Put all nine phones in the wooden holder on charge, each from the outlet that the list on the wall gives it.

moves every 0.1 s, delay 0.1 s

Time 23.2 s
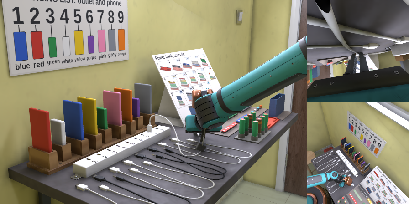C514 R538592523496556583400500495010

R500479501484497499500
R498478500483495499500
R497476500485491499500
R497475500486488498500
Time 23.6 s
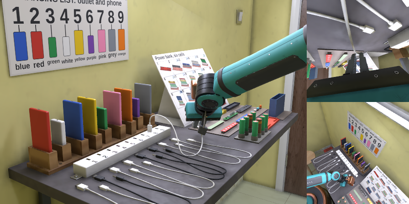C514 R538585524495570571400500492010

R497475501488485498500
R495476501490482498500
R494477501493479499500
R494478501497477499500
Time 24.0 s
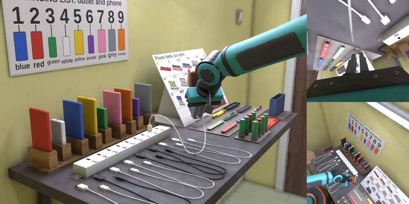C514 R536577524485580558403500475010

R494479500499475500500
R494479500500475500500
R493480501500474500500
R492480501499473500500
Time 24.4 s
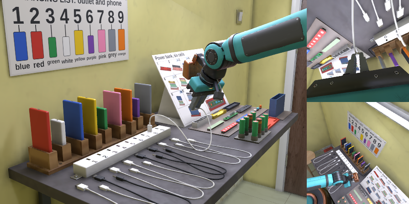C514 R534570524472582549413500451010

R491480501498472499500
R490480501497471497500
R490481501496470494500
R489482502495470491500
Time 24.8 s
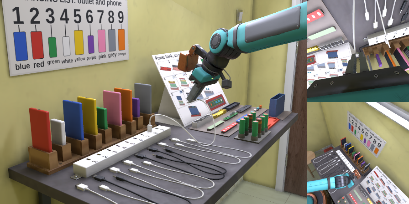C514 R531562525458584534437500422010

R489483502494470489500
R489484502495470487500
R489485502495470485500
R488486502497471484500
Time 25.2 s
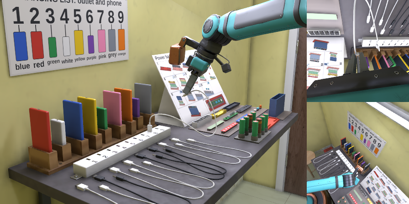C514 R527556526460591513471501404010

R488487502498472484500
R488487502500472484500
R488488502501471484500
R487489503503471484500
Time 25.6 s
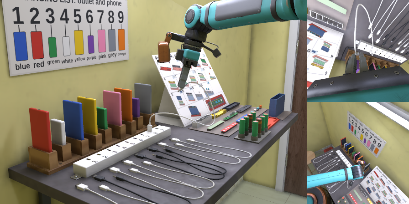C514 R523552527474597500502501400010

R487490503504472484500
R488490503506472485500
R488491504507472485500
R487492505509472485500
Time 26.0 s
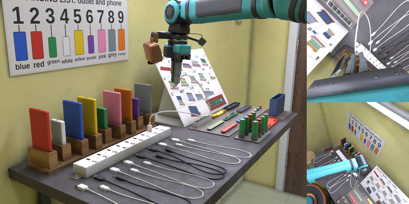C514 R518548528496600499542500409010

R485492506511473486500
R484492507513474485500
R481493510516477484500
R476494514519483483500
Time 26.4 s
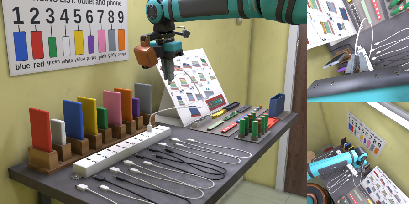C514 R512546531513598513570500429010

R471495518522489483500
R467497521519495486500
R467499521514498490500
R477500515508500495500
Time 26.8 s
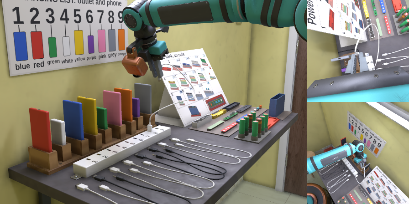C514 R504544536527589537581500441010

hold
hold
hold
R501499500
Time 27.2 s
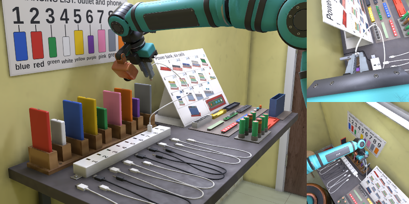C514 R496544541532583545581500442010

hold
hold
R501499500
hold
